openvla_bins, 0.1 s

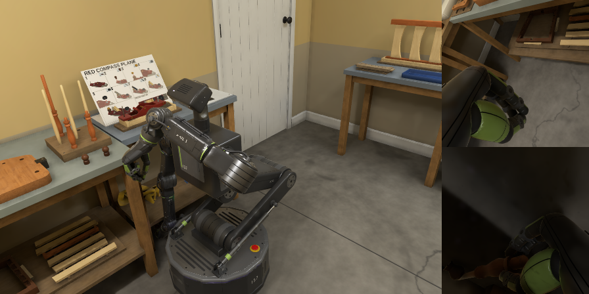R -394 493 2070, -70 -17 69, 16 91 39, 17, tips 16 26 124, 23 58 125, 6 57 125, -10 43 56, -22 41 51. L -264 99 1099, 13 91 39, 99 -13 -1, 0, tips 16 -41 123, 24 -50 125, 6 -49 125, -10 -41 60, -22 -40 55. Base. Camera 1443, -7 -88 -48

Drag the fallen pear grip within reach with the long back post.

129 128 129 128 130 129 5 128 128 128 128 128 128 128 128 128 128 128 128 128 128 128 128 128 128 128 128 128 0 128 128 128 128 128 128 128 128 128 128 128 128 128 128 128 128 128 128
